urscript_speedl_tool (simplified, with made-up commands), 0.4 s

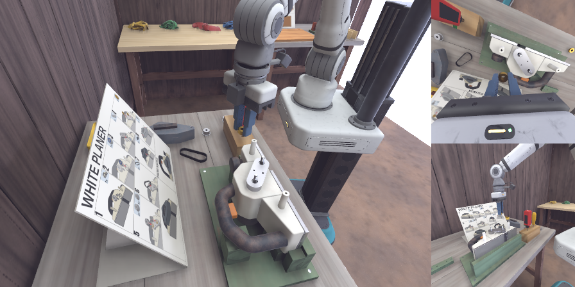R 77 308 442, 0 100 0, 62 0 -79, 20. Base. Camera 537, 3 63 78, 100 -4 0

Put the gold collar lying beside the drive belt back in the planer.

speedl(in_tool([-0.041, 0.160, -0.006, -0.01, 0.00, 0.64]), a=5)
rq_move(255)
set_base([0.000, 0.000, 0.000])
